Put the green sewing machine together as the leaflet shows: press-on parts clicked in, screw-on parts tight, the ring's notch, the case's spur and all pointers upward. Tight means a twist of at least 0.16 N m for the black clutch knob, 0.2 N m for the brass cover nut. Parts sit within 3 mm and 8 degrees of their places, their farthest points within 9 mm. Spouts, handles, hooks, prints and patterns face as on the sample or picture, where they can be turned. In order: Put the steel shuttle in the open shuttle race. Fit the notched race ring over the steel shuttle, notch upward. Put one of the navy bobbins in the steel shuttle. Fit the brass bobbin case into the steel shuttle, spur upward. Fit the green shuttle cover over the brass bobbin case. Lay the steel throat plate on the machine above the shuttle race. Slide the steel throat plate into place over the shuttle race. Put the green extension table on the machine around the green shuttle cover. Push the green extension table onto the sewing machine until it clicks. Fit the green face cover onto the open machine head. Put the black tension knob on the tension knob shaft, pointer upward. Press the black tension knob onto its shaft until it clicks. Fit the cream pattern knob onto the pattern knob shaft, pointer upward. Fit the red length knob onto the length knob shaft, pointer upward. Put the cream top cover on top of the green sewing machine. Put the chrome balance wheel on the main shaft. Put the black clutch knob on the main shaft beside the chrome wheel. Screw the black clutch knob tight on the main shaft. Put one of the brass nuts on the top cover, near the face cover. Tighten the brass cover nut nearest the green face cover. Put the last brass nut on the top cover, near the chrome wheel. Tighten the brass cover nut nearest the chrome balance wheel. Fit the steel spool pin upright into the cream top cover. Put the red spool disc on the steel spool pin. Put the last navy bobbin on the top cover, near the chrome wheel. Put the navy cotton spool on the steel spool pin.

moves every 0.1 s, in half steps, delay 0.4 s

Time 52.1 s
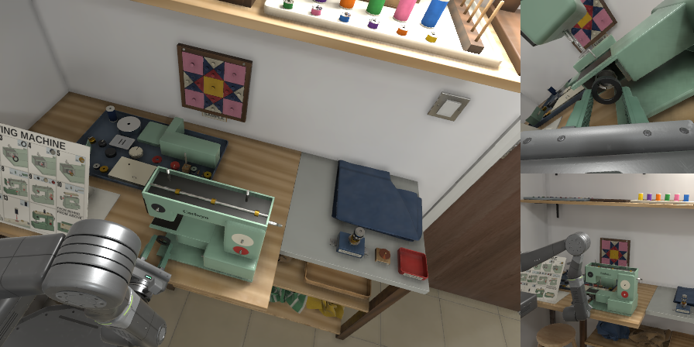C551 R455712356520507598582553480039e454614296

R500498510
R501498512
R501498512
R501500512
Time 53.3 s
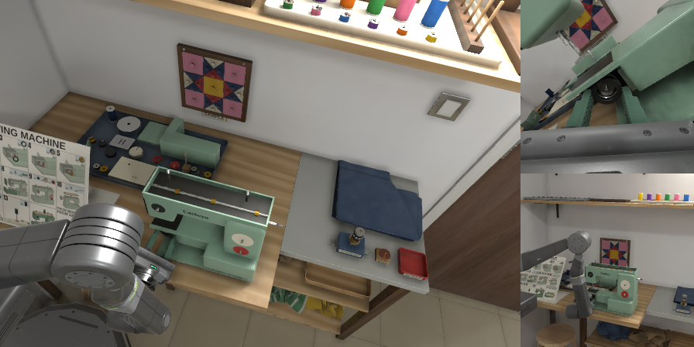C551 R457712362520507598582553479039e454614302

R499500506
hold
R499500506
hold
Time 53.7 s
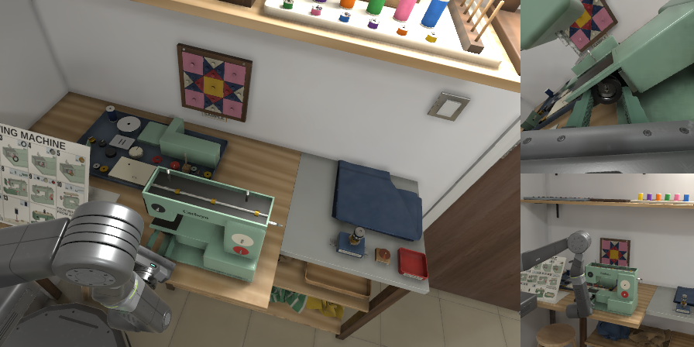C551 R457712363520507598582553479039e454613303

R501500507
hold
hold
hold
R501502507
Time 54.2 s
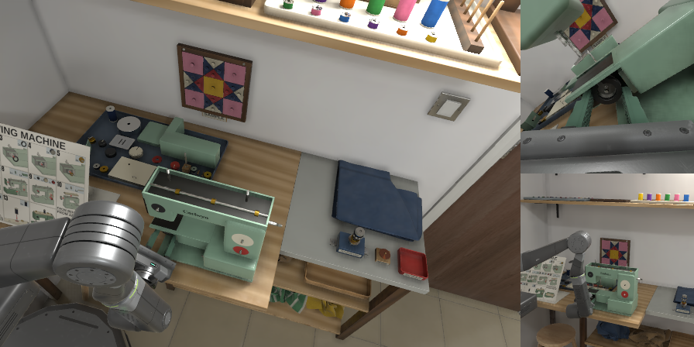C551 R457712363520507598582553479039e454614303

R500504510
R503504513
R502506516
R505506519
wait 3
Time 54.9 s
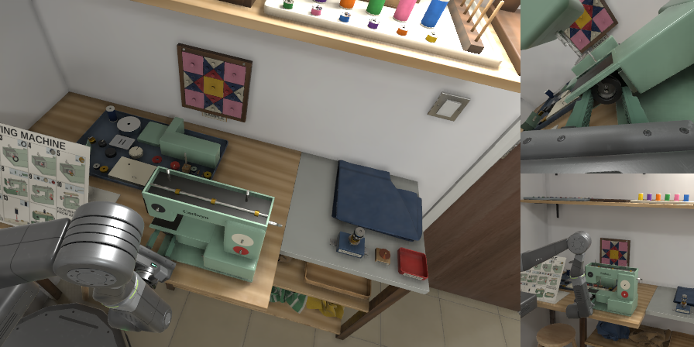C551 R457712363520506598582553480039e454614303

R503508520
R504510522
hold
hold
hold
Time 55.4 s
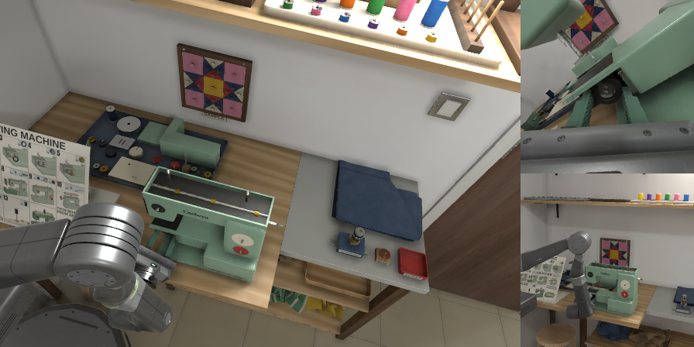C551 R457712363520506598583553480039e454615303

R504508515
R501506512
R499504506
R500502503496502501510
R498500501497502500505
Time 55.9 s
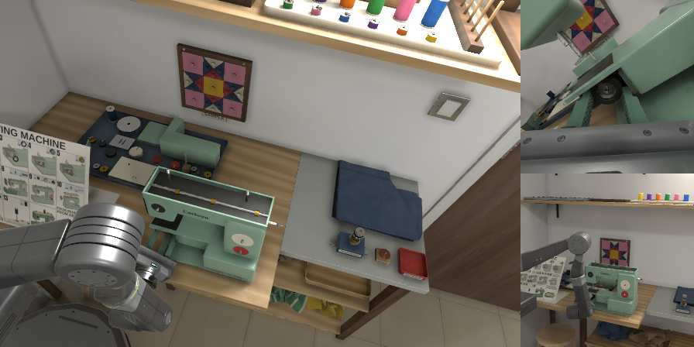C551 R457712364520505598583553481039e454615304

hold
hold
hold
R498500501
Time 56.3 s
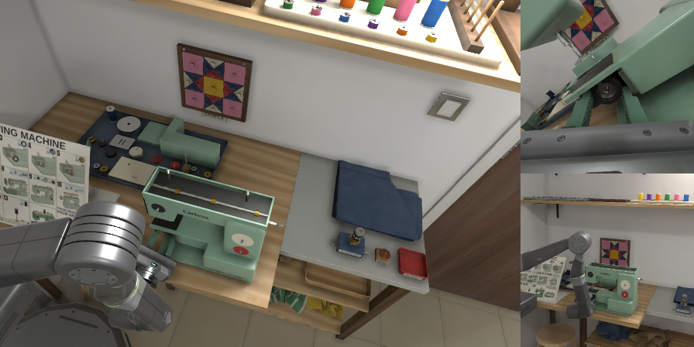C551 R457712364520506598582553480039e454614303

R499500498
R497500492
R494500482
R487498464499498498500
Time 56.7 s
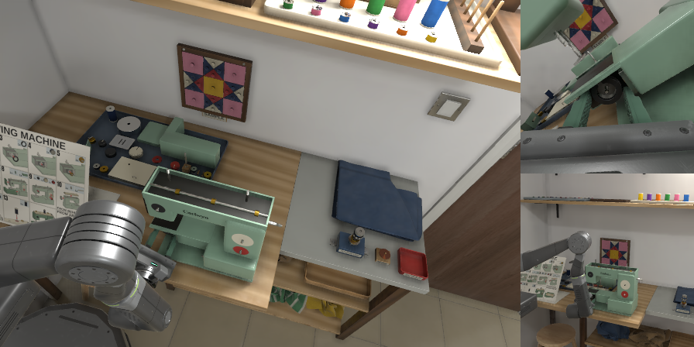C551 R457712364520506598582553479044e454614303

R480492452496496495500
R470482458489492489500
R458470472480486478500
R439458484470476468500
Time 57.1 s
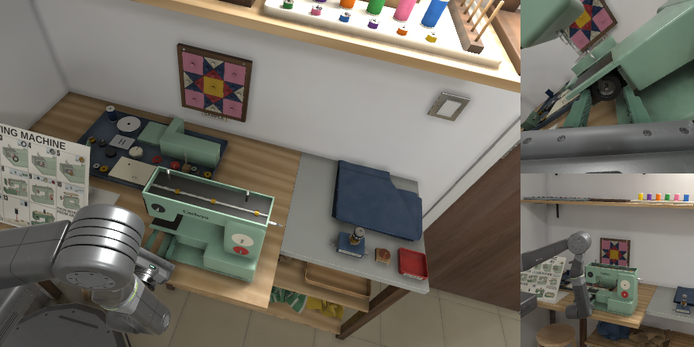C551 R456712360520507598583552479044e454614299

R425450492461468459500
R416450502455462452500
R413454512451458450486
R416460525448456449500
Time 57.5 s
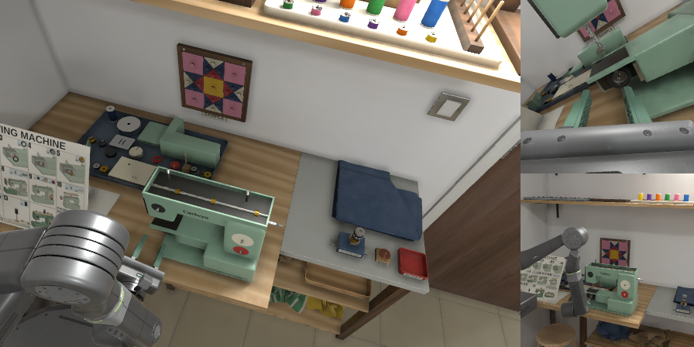C551 R449707353514515598590540481044e451607294

R424464536450456448500
R438466548454456447500
R455468560458454446500
R479468584468452452500
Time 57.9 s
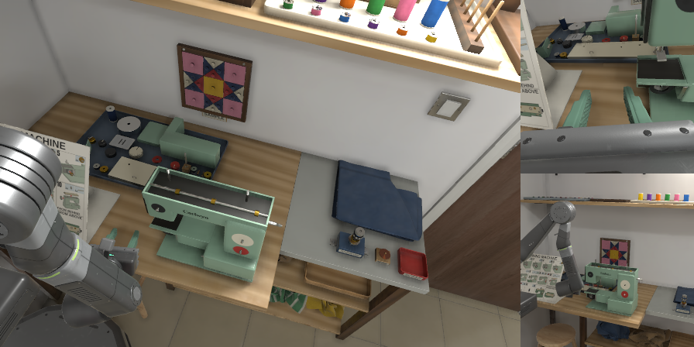C551 R429696355496551586600497506044e428572307

R502468607475450458500
R519476622481450469500
R525488627481452479500
R524506626476456488500
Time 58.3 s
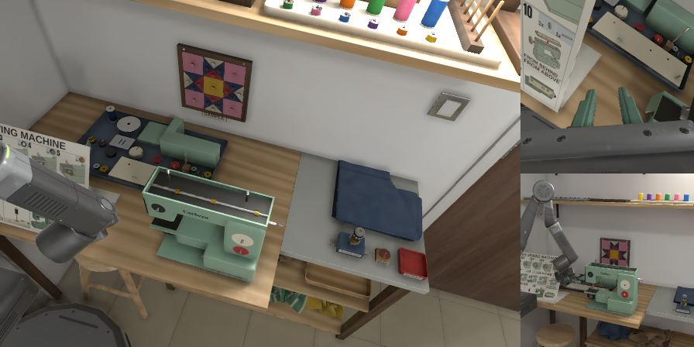C551 R420689368495576565584468544030e399553324

R514522623468460492500
R495540615460466491500
R470552602455472487500
R434552581458480485500
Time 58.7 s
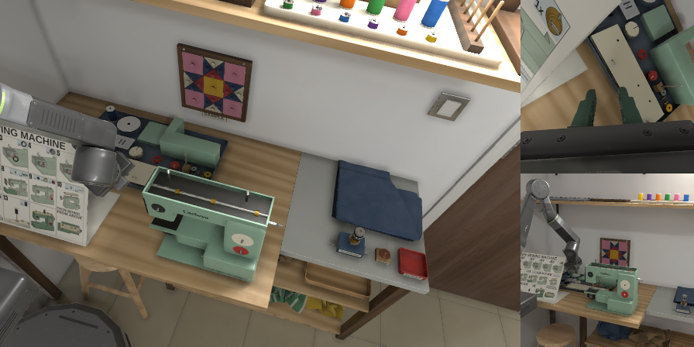C551 R424686392490585552559463572030e391553336

R405544564467486483500
R388534541475488484500
R384528527482490486500
R397524514490492490500
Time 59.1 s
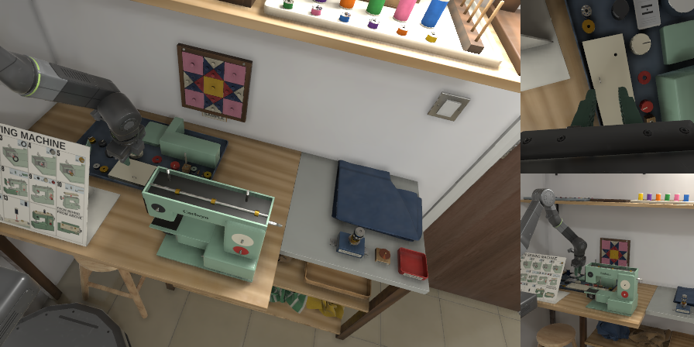C551 R419697418488598516536489593030e385567365

R416524507497494492500
R446530502499496496500
R472532499499498498500
R489524499
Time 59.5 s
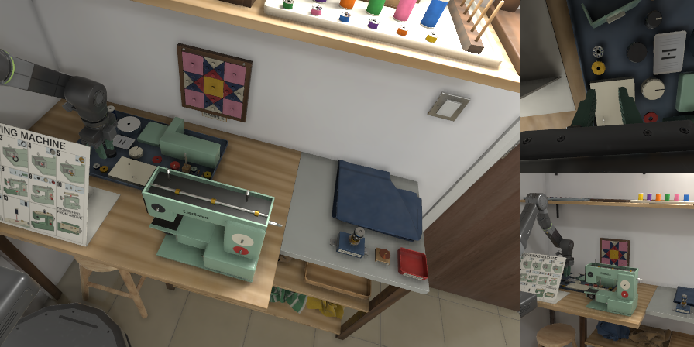C551 R397703425497600502528499596030e372570375

R498514497500500500500
R500506497
hold
hold
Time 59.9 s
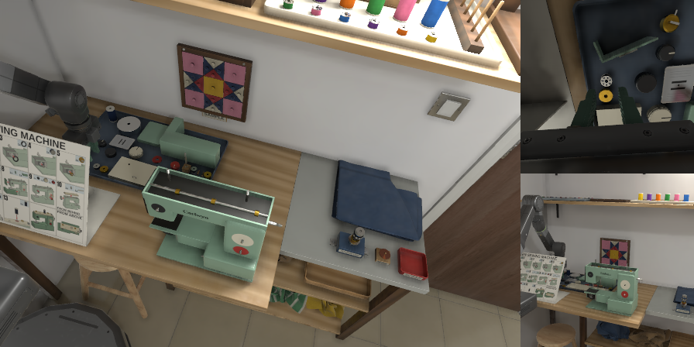C551 R387709426500600500525500597030e363573379

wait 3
R500498497
hold
R500498497
R500498497
hold
hold
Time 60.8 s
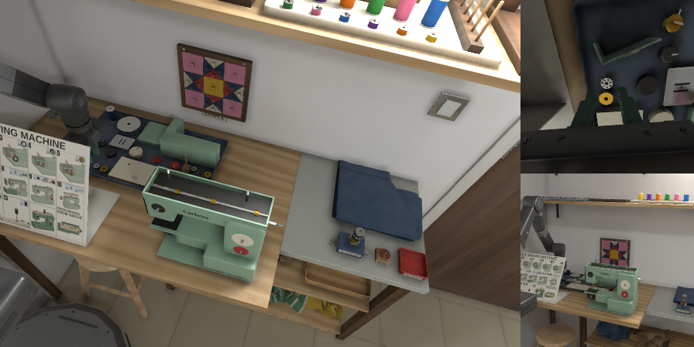C551 R387711425500600500525500597030e363574380

R500504497500498500500
R500512497500496500500
R499526498500496500500
R499536498500496500500
R499538498
R500532497
R500522497
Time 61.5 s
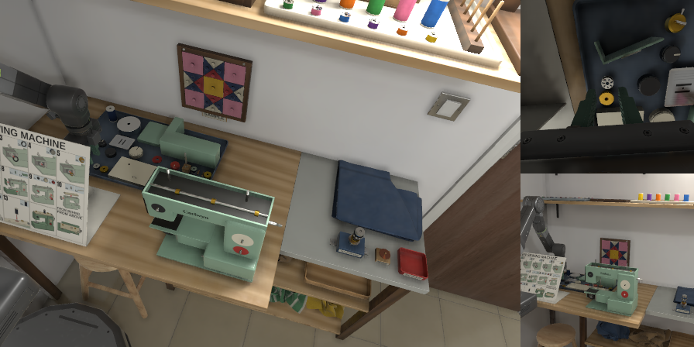C551 R387713425500600500524500597030e364576382

R500512497
hold
R500500500
R500498500501500502495
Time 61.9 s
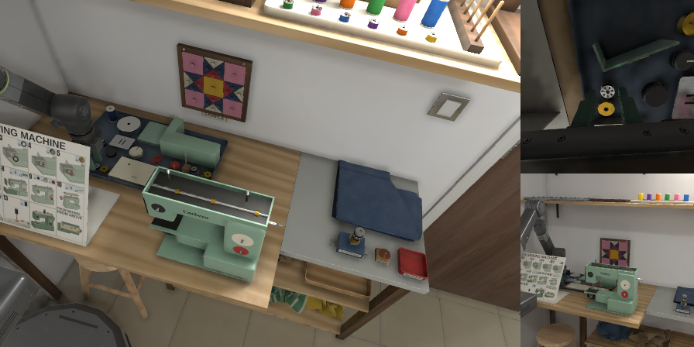C551 R387720425500600500522500597030e364581386

hold
R499498498500500500500
hold
R499500498500500500495
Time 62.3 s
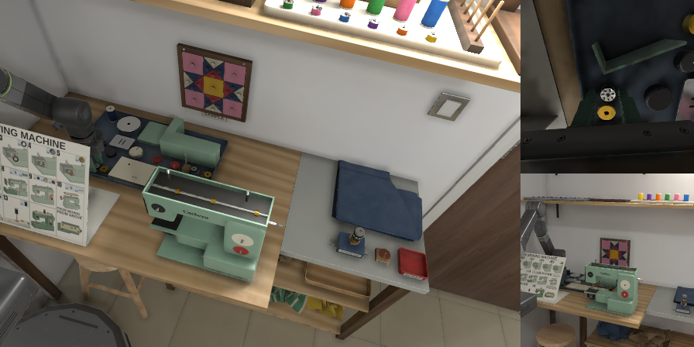C551 R387721425500600500522500597030e365582387

hold
R502498499500500500495
hold
R500498497500500500495
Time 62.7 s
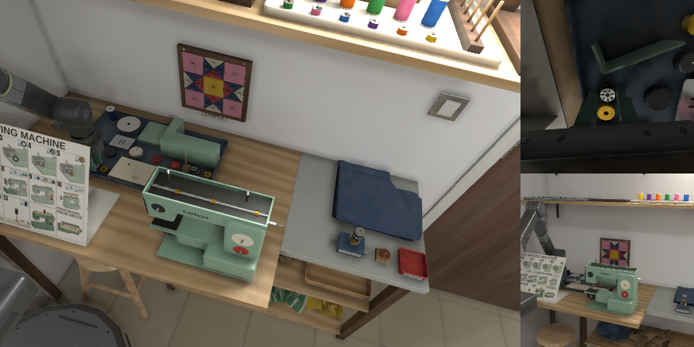C551 R387721425500600500522500597020e365582387

hold
hold
hold
R499490498
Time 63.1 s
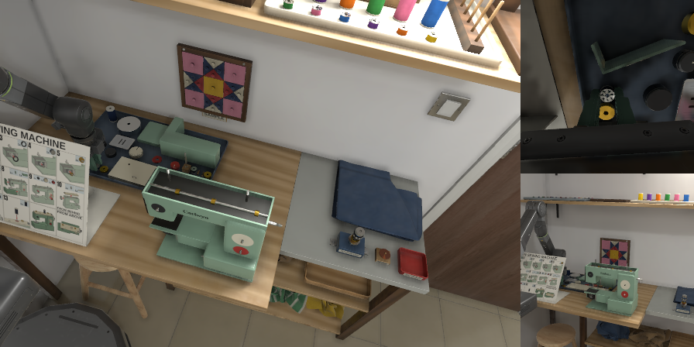C551 R387721425500600500522500597019e365582387

R500480500
R503462498
R510448497501500502500
R530450497502502503500
R554462494504504505500
R581468490509504508500
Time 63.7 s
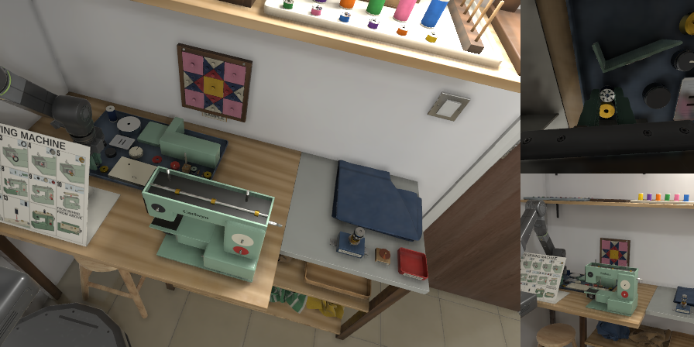C551 R387719425500600500522500597019e365579384

R602464484513506510500
R612454469520508512500
R608444457527510515500
R587432440537514515500
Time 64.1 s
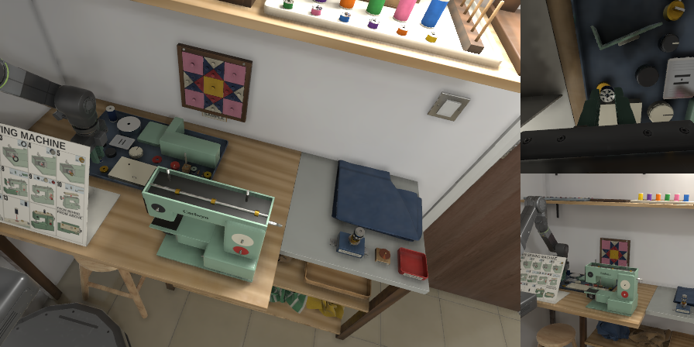C551 R396709424497600502524499597019e372573378

R561424422545518516500
R526428404548526513500
R498440393547532512500
R479464385539536511500
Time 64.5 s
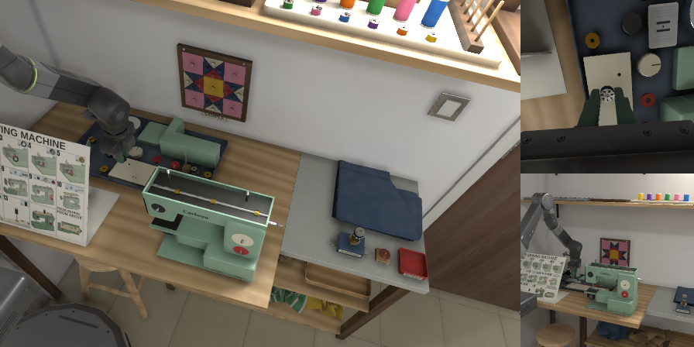C551 R417700419489598516530488595019e385569368

R473488377529538515500
R475510373527540522500
R483524374528540526500
R505528390536538533500
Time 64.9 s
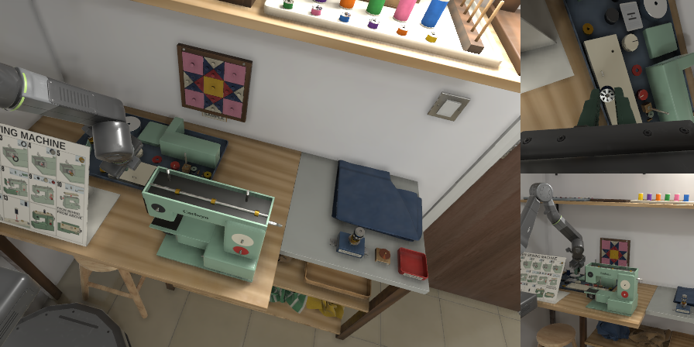C551 R424685396487583555552458575019e391554337

R528528405544536534500
R553532416553538535500
R575538424560540535500
R592550439560540535500
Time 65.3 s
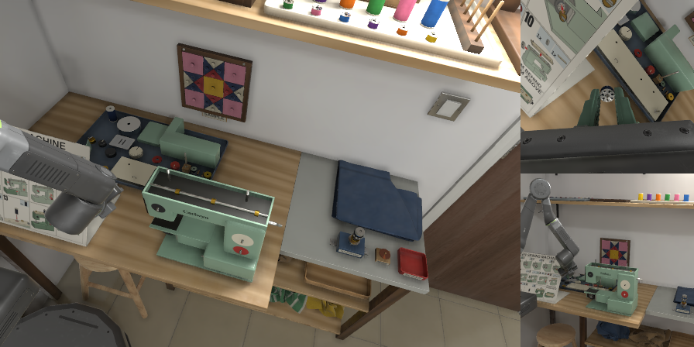C551 R420687372494570572575456550019e401554324

R598560457557538534500
R589562481547530532500
R575558502535522529500
R554542524523516520500
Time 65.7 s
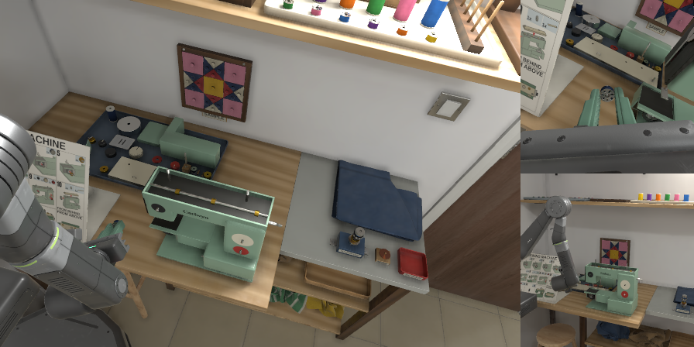C551 R431694353503537593594467510019e433578300

R534526534513510513500
R517512532505504506500
R507502522
hold
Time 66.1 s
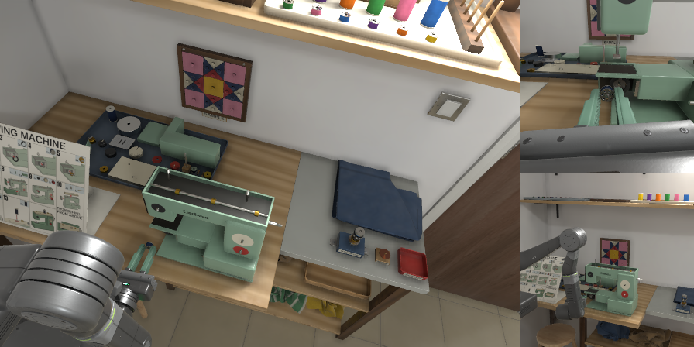C551 R452708348522503598598495479019e453614288

hold
R498500501
hold
hold
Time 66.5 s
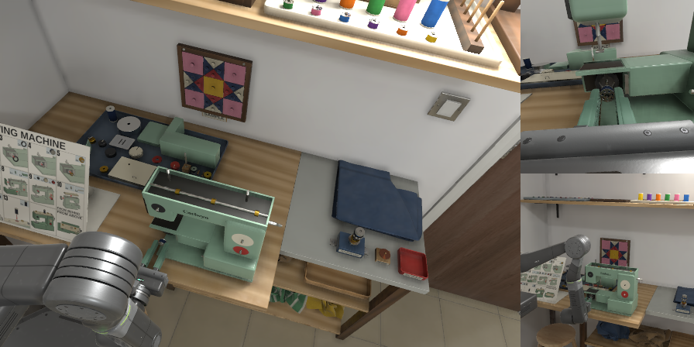C551 R456710353525500597597500475019e454617292

hold
hold
R497500502
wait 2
R498498501
R498498504
R502498509
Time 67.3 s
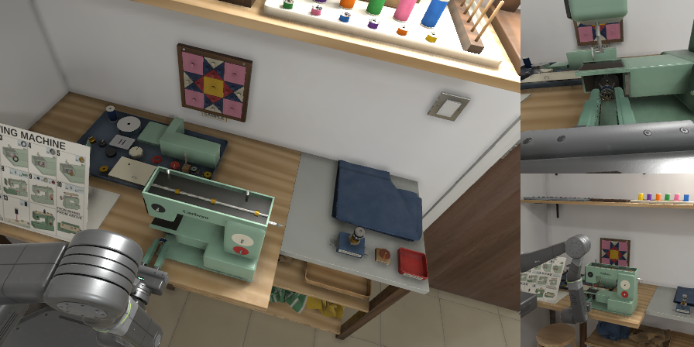C551 R456710353524500597597500476019e454617293

R501498512
R501498512
R501496512
R501498512
R501498512
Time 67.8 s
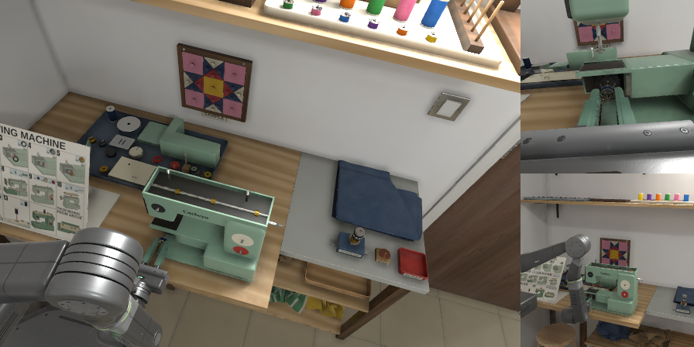C551 R456710354524500597597500476019e454617294

R501500512
R501498512
R499498508
R499500506
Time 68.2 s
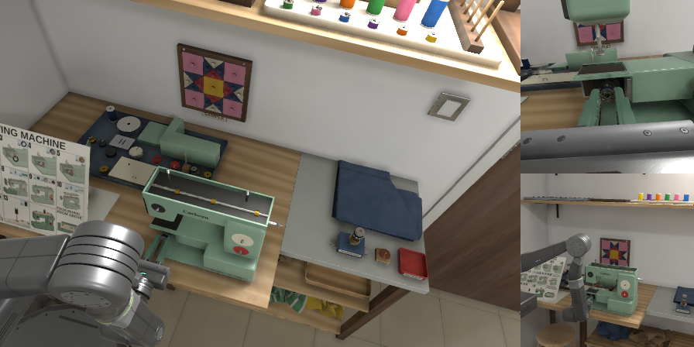C551 R457710357524500597597500476019e454616297

R500500503
R500500503
R498498504
R499498506
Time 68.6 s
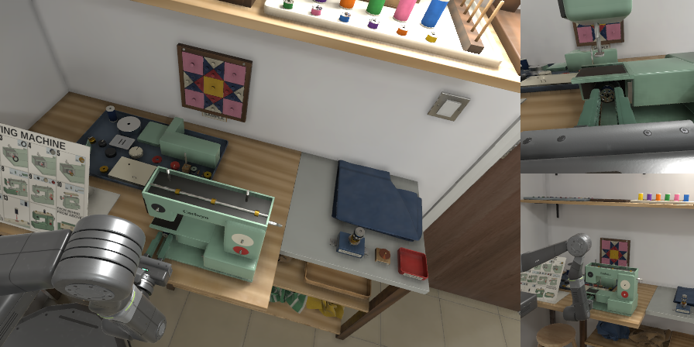C551 R457710359524500597597500476019e455616299

R499498506
R501500504
R501500507
R500498510
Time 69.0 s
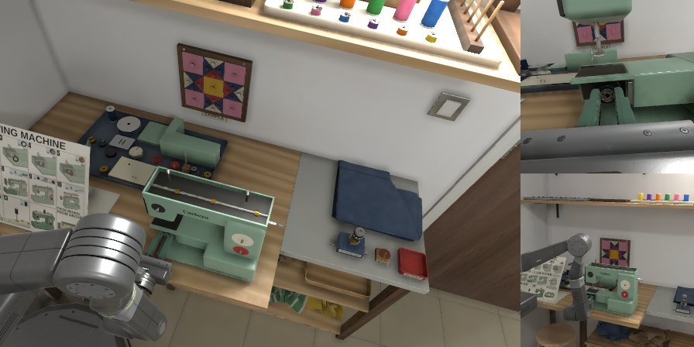C551 R457710360524500597597500476019e455616299

hold
R500498503
R500498503
R499498506
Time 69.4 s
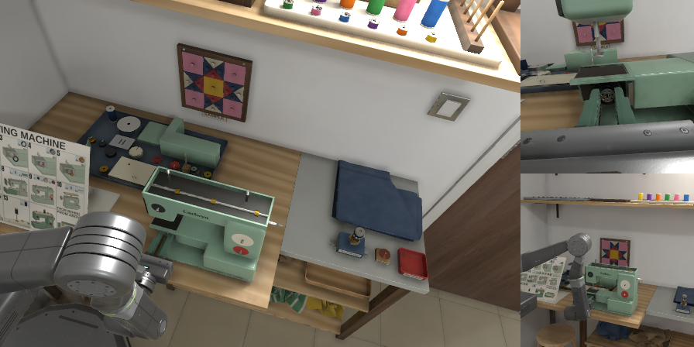C551 R458710361524500597597500476019e455616300

R499498506502500499500
R501498507
hold
hold
R500498503
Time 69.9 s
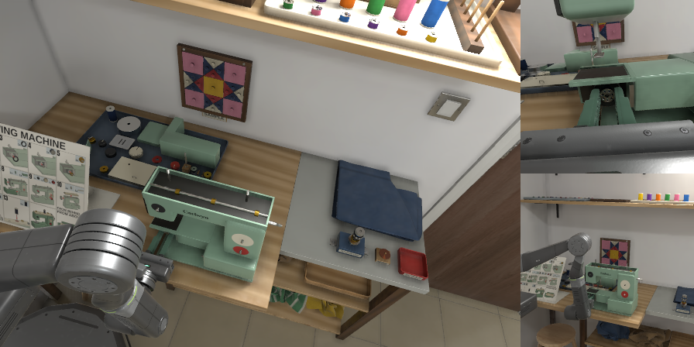C551 R458710362524501597597500476019e455616301

R498498501500500500510
R498498501500500500507
hold
hold
hold
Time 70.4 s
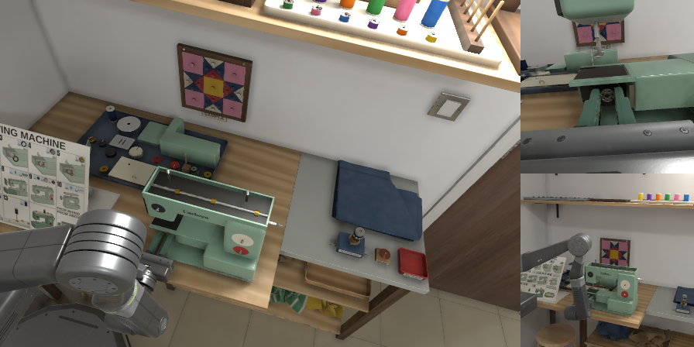C551 R458710362524500597597500476019e455616301

hold
hold
R497500492
R494498482
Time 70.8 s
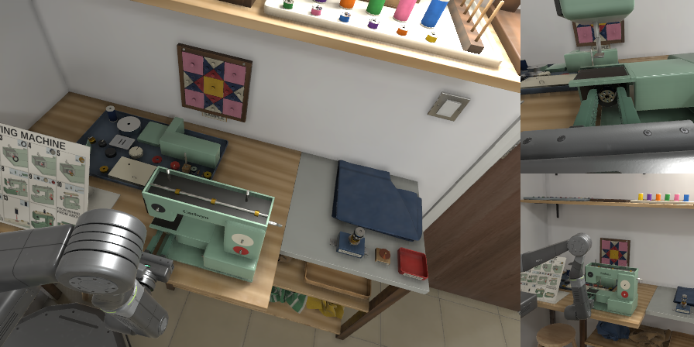C551 R458710362524500597597500476026e455616301

R486496465
R480490455498498497500
R469474463491496492500
R458456482486492485500
R437436501477486477500
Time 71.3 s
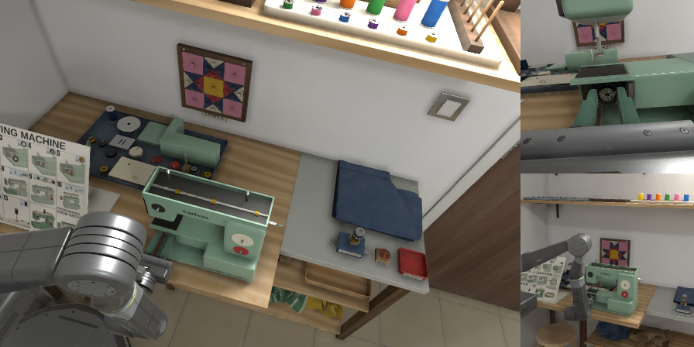C551 R457710359524500597597500476026e454616297

R420424511470480470500
R403420525462472464500
R394426536457464460497
R401442549451458457500
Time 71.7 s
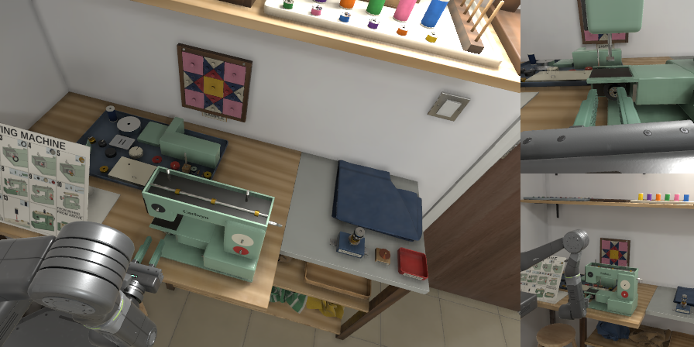C551 R451705353521504598597493479026e451608292

R418458561449452454500
R447472579450450455500
R475480592451452457500
R502484610458456462500
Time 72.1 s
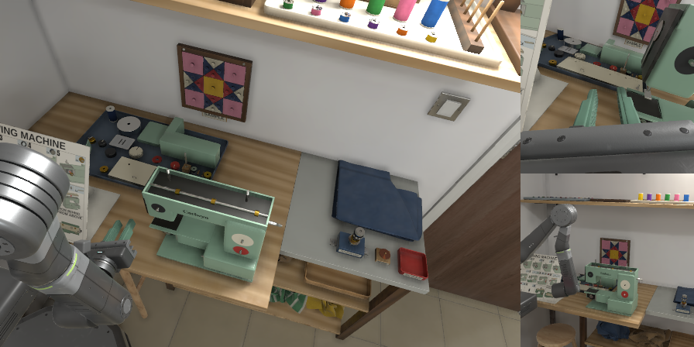C551 R432688357506527596594466504026e434578301

R519486622465464471500
R523494631468472479500
R519504632471478485500
R506520629468482492500
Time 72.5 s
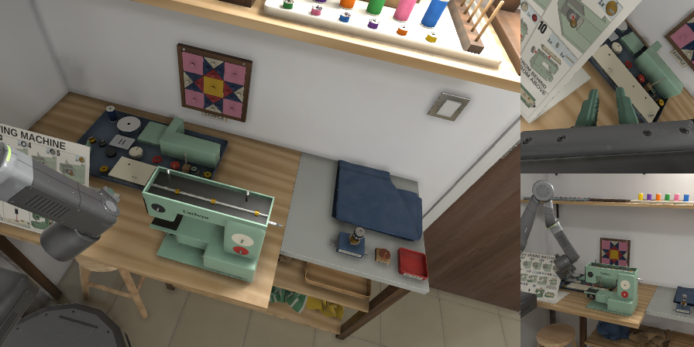C551 R420681376489565575564447556023e396552326

R496534625465488494500
R476544620464494495500
R457548611464498495500
R438550599464502495500
